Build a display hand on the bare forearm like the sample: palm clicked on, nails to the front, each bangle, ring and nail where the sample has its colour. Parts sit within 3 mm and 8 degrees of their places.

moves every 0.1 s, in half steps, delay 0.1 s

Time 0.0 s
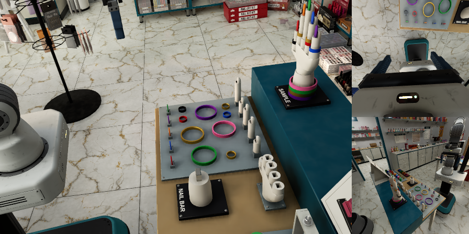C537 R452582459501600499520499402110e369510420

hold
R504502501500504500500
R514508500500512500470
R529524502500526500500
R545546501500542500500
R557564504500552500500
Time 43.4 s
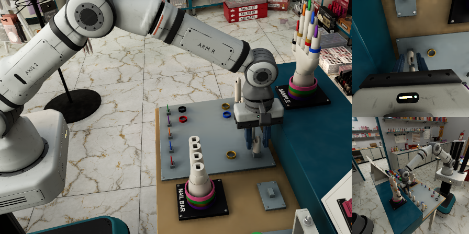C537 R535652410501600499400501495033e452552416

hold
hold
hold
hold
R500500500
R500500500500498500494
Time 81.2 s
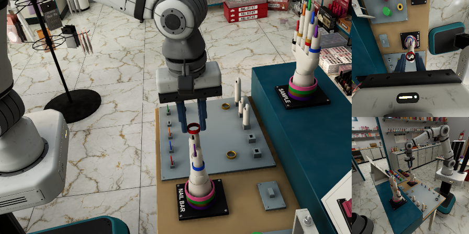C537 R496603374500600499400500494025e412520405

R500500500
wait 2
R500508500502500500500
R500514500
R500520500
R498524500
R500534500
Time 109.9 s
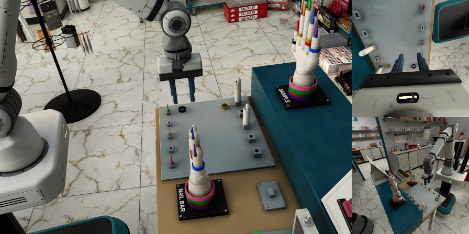C537 R489633443500600499400500494036e416521431

R489564587
R490566582
R491564574
R493558564
R494546543
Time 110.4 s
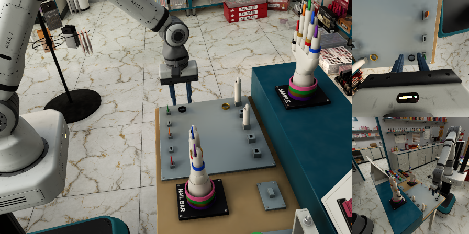C537 R487650465500600499400500494036e425529443

R497530523
R499514506
hold
hold
hold
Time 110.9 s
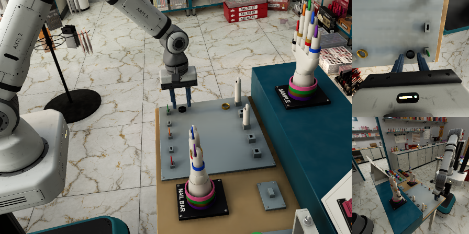C537 R487656469500600500400500494036e427531445

hold
R500508500
R500516500
R500516500
R498512500
R498506500
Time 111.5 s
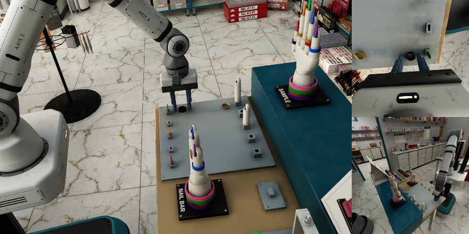C537 R487659469500600500400500494036e429532445

R500502500
hold
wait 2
R500500500500500500485
hold
hold
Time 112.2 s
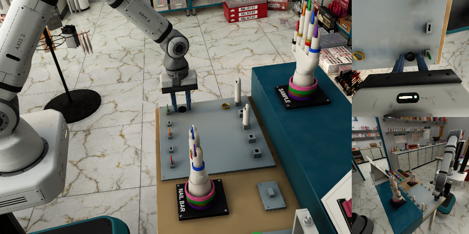C537 R487660469500600500400500494025e429533446

hold
hold
R500498500500500500496
hold
hold
R500500500
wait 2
R501488492
R501474480
R504458457
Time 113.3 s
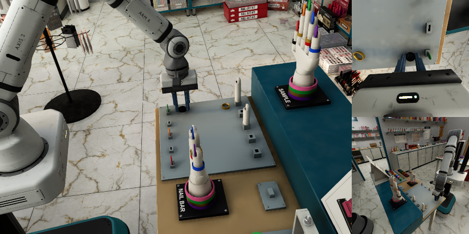C537 R487658468500600500400500494024e428531444

R507446438
R509438426
R509438422
R508438420
R510440418
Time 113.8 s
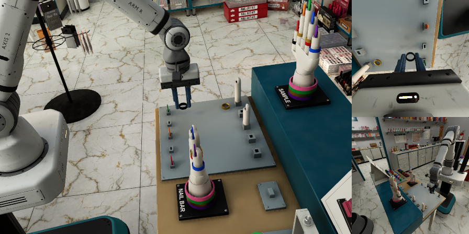C537 R489643450500600500400500494024e420523432

R510442416
R510444416
R510444416
R512444415
R511446413
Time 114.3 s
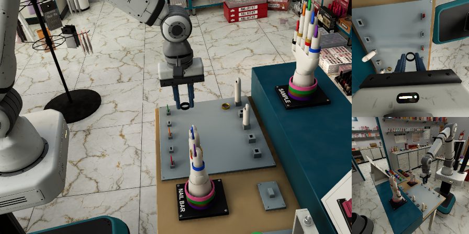C537 R491627427500600500400500494024e413519422

R511450411
R511454409
R511460409
R510472418
R508486430
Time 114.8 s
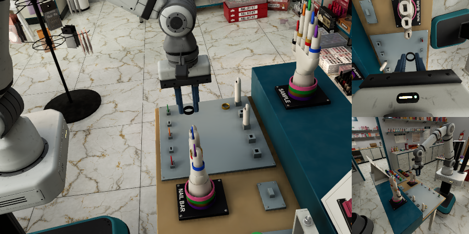C537 R494615403500600500400500494024e411518414

R505504455
R503514477
R501512494
R500504500500500498500
hold
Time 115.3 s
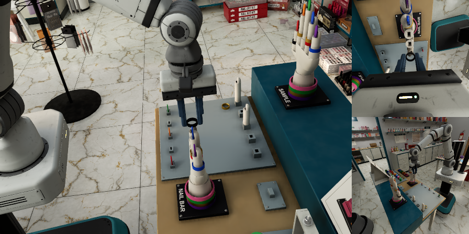C537 R495616395500600499400500494024e412519412

hold
hold
R500508498502500502500
R500516498504500501500
R500522500
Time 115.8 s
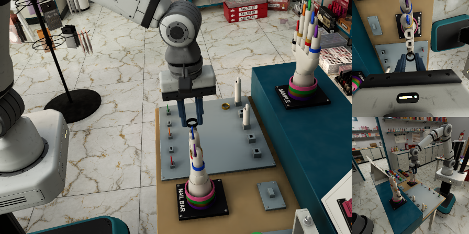C537 R495617395500600500400500494024e413520412

R498524500
R498528500
R500532500
R500534500
R500534500
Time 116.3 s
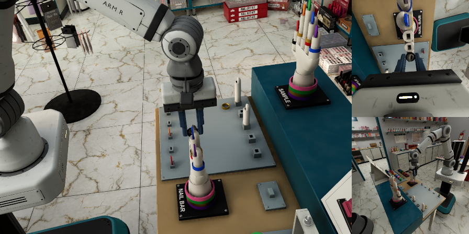C537 R495625395500600501400500494024e416521411

R500526498
R500516498
R500506500
hold
hold
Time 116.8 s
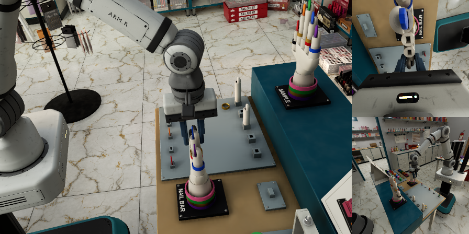C537 R495630395500600501400500494024e418522411

R500500500500500500510
R500500500502500500509
hold
R500500500500500500500
hold
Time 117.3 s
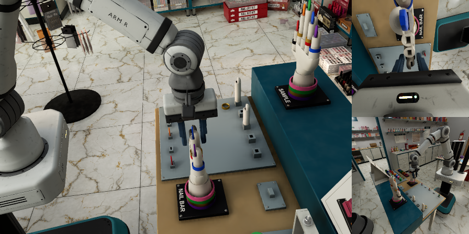C537 R495630395500600502400500494033e418522410

hold
hold
R498484500
R498464502
R493438505
